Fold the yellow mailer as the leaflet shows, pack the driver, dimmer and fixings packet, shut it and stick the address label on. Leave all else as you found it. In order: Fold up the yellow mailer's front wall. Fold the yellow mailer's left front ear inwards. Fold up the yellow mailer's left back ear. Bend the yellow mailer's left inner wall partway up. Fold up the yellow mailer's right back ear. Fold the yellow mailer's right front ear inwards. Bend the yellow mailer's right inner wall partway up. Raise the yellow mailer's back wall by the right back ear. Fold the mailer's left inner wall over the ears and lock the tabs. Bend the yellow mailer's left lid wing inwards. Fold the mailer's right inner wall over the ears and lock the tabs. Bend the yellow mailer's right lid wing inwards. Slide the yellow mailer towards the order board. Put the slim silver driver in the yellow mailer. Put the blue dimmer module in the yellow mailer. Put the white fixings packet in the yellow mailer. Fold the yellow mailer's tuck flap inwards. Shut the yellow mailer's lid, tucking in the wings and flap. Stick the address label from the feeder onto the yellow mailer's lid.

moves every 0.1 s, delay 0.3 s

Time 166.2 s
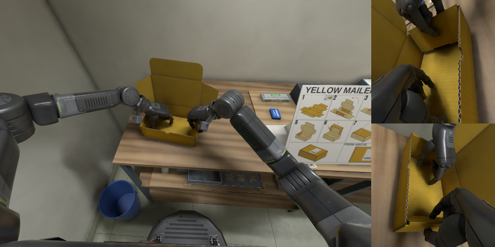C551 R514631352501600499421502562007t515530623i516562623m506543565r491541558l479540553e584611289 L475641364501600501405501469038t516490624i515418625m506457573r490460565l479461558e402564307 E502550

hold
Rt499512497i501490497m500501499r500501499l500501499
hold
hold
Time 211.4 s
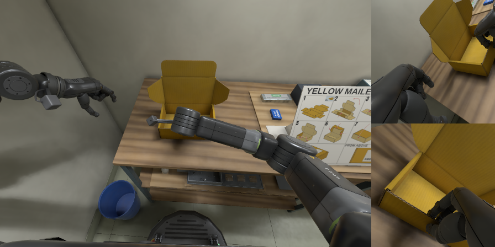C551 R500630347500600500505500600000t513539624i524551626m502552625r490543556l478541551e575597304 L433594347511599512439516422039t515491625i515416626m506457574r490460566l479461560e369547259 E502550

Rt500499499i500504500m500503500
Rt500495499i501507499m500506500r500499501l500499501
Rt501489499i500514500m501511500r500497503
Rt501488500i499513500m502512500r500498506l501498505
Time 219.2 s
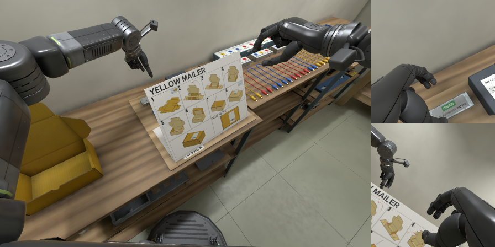C551 R555555359463582545449442564030t515525625i524569625m506570625r490540566l479539559e631563271 L457600408528596503554487417064t515493624i524414625m506413625r490460566l479461560e417542314 E502550

hold
hold
hold
hold
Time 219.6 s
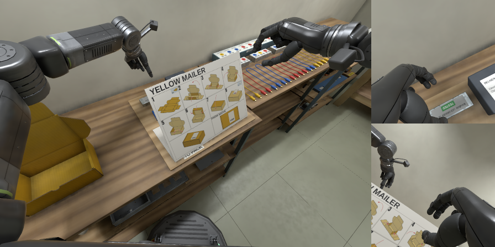C551 R556554359464582545449442564030t515525625i524569625m506570625r490540566l479539559e634563271 L458599408529596503554487417064t515493624i524414625m506413625r490460566l479461560e420542316 E502550

hold
hold
hold
hold
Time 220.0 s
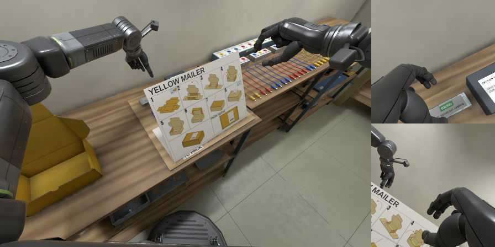C551 R556555359463582545449442564030t515525625i524569625m506570625r490540566l479539559e633563270 L458600408528596503554487417064t515493624i524414625m506413625r490460566l479461560e419542316 E502550

L501521498
L502544497
L502559496500501500500
L502552498e506525501
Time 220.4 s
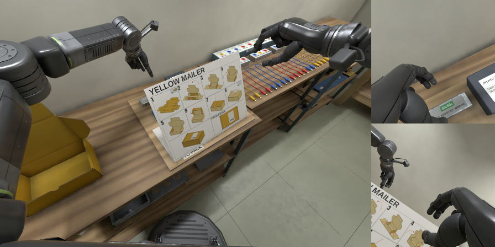C551 R556555359463582545449442564030t515525625i524569625m506570625r490540566l479539559e633563270 L458600408528596503554487417064t515493624i524414625m506413625r490460566l479461560e419542316 E502550

L501533498
hold
L499500499
hold
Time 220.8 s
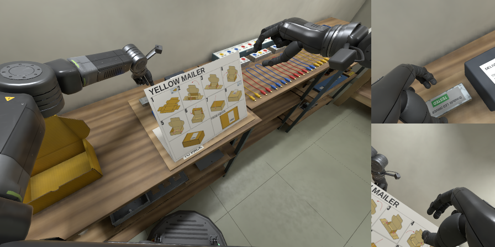C551 R556555359463582545449442564030t515525625i524569625m506570625r490540566l479539559e633563270 L459620407529596503553486417064t515493624i524414625m506413625r490460566l479461560e421552317 E502550

L499499499
L498507500
L496522503500499499500
L496530504
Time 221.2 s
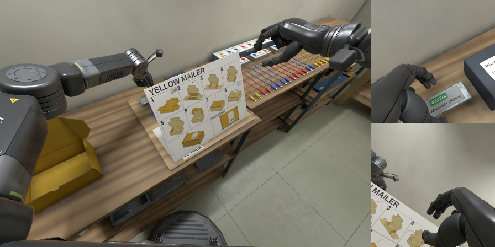C551 R556555359463582545449442564030t515525625i524569625m506570625r490540566l479539559e633563270 L459623407528596503553487417064t515493624i524414625m506413625r490460566l479461560e422554317 E502550

L497526502
L499519500
L499515499
L499511499
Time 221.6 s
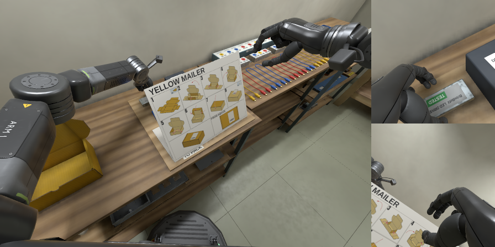C551 R556555359463582545449442564030t515525625i524569625m506570625r490540566l479539559e633563270 L459632409529596503554486417064t515493624i524414625m506413625r490460566l479461560e424559317 E502550

L499505499
hold
hold
Lt500495500i500505500m500505500
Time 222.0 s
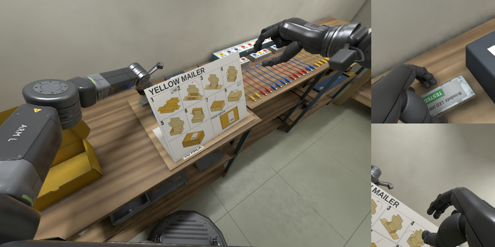C551 R556555359463582545449442564030t515525625i524569625m506570625r490540566l479539559e633563270 L458637409529596503554486417064t515493624i524414625m506413625r490460566l479461560e426563317 E502550

hold
Lt500495500i500505500
Lt500496500i500505500m500505500
Lt500496500i500505500
Lt500496500i500505500m499505500
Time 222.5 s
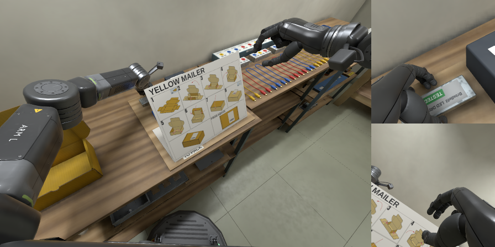C551 R556555359463582545449442564030t515525625i524569625m506570625r490540566l479539559e633563271 L458638409529596504554487417058t515489624i524417625m507416625r490460566l479461560e426564317 E502550

L499500498t500501500i500505500m499505500
Li500505500
Li499500500m500504500
Li500499500m500504500
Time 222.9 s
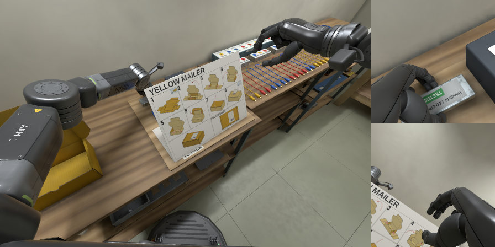C551 R556555359463582545449442564030t515525625i524569625m506570625r490540566l479539559e633563271 L458638409529596504554487417049t515486624i524423625m507419625r490460566l479461560e426564317 E502550

Lm500504500
Lm500504500
Lm500504500
Lt500499500i500501500m500499500
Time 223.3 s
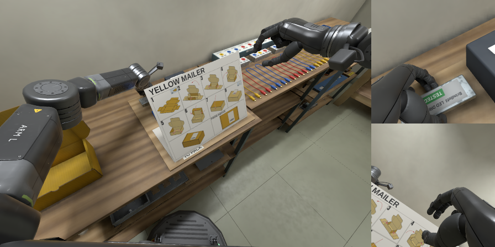C551 R556555359463582545449442564030t515525625i524569625m506570625r490540566l479539559e633563270 L458638409529596503554487417049t515488624i523424626m506424625r490460566l479461560e426564317 E502550

Lt501491499i499504499m500502499r500500499l500500499
Lt501483498i499508499m500506499r500500497l501500497
Lt501479497i499510498m499510498
Lr500500497l501499497
Lt501479496i499511498m499511497r500500497l501500497
hold
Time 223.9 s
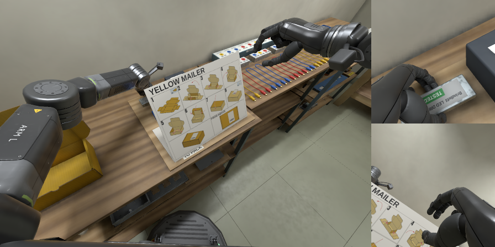C551 R556555359463582545449442564030t515525625i524569625m506570625r490540566l479539559e633563270 L458638409529596503554486417045t515485624i523426625m507426625r490460565l479461558e426564317 E502550

L499494499r500500497l500500498
L499484499
L499470500r499499497l500499498e493480500
L499458499
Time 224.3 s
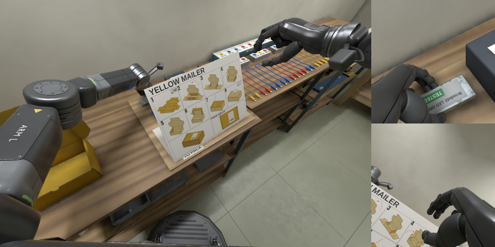C551 R556555359463582545449442564030t515525625i524569625m506570625r490540566l479539559e633563270 L458638409529596503554486417043t515485624i523427625m506427625r491460561l480461555e426564317 E502550

L499460499
L499477498r500499499l500499499
hold
hold
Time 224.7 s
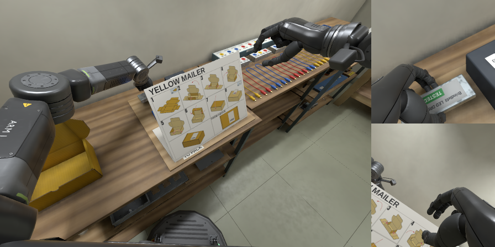C551 R556555359463582545449442564030t515525625i524569625m506570625r490540566l479539559e633563270 L458628408529596503554487417043t514485624i523426625m506426625r490459558l479460553e423557317 E502550

L499498500m500511497r500499499l500499499
L500494499
L499475494501503500500
L498455490501506501500
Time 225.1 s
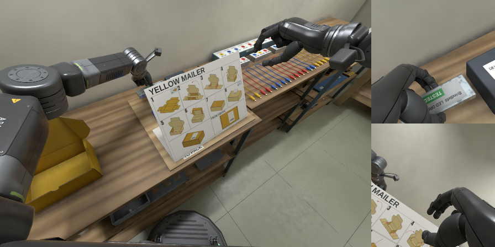C551 R556554359463582545449442564030t515525625i524569625m506570625r490540566l479539559e633563270 L458623408529596503554486417043t514485624i523426625m506426625r490459557l479459552e422554317 E502550

L496442488502508501500e477469490
L497442487501509500500e481469490
L496442487501508500500
L497441488501508501500
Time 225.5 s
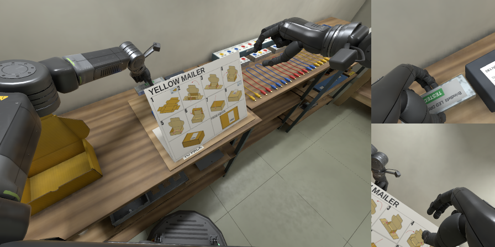C551 R556555359463582545449442564030t515525625i524569625m506570625r490540566l479539559e633563270 L458614407529596503551487415043t514485624i523426625m506426625r490458556l478458551e418550315 E502550

L497443488501508501500
L498442488501509500500
L497442488501508500500e493476490
L498443487501508500500e495476490
